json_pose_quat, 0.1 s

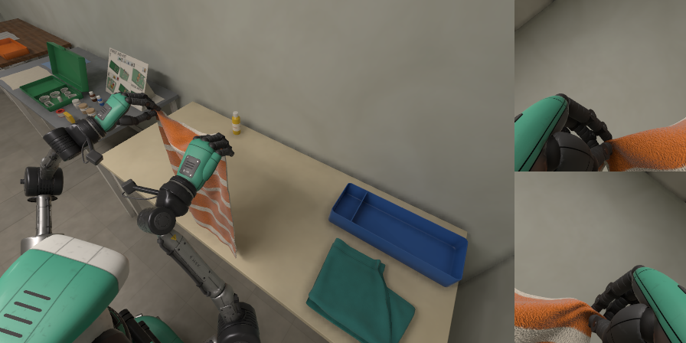R 574 -112 1354, 85 14 -50, 50 8 86, 0, tips 18 46 121, 21 62 127, 1 57 125, -13 50 122, -28 52 109. L 573 134 1355, 86 -11 -51, -50 6 -86, 0, tips 19 -47 121, 23 -62 127, 4 -55 124, -12 -51 122, -27 -53 109. Base. Camera 275 -453 1761, 54 40 -74, 61 -80 1
{"right": {"position": [0.574, -0.112, 1.354], "rotation": [0.320, 0.563, 0.660, 0.381], "gripper": 0.000, "thumb": [0.018, 0.046, 0.121], "index": [0.021, 0.062, 0.127], "middle": [0.001, 0.057, 0.125], "ring": [-0.013, 0.050, 0.122], "little": [-0.028, 0.052, 0.109]}, "left": {"position": [0.573, 0.134, 1.355], "rotation": [0.328, -0.574, 0.651, -0.372], "gripper": 0.000, "thumb": [0.019, -0.047, 0.121], "index": [0.023, -0.062, 0.127], "middle": [0.004, -0.055, 0.124], "ring": [-0.012, -0.051, 0.122], "little": [-0.027, -0.053, 0.109]}, "base": [0.000, 0.000, 0.000]}

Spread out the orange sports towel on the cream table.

{"right": {"position": [0.575, -0.110, 1.354], "rotation": [0.321, 0.563, 0.660, 0.380], "thumb": [0.021, 0.079, 0.099], "index": [0.020, 0.031, 0.113], "middle": [0.004, 0.043, 0.118], "little": [-0.028, 0.051, 0.109]}, "left": {"position": [0.573, 0.137, 1.355], "rotation": [0.328, -0.574, 0.651, -0.373], "thumb": [0.021, -0.080, 0.100], "index": [0.019, -0.033, 0.113], "middle": [0.005, -0.045, 0.119]}, "base": [-0.001, -0.007, 0.000]}
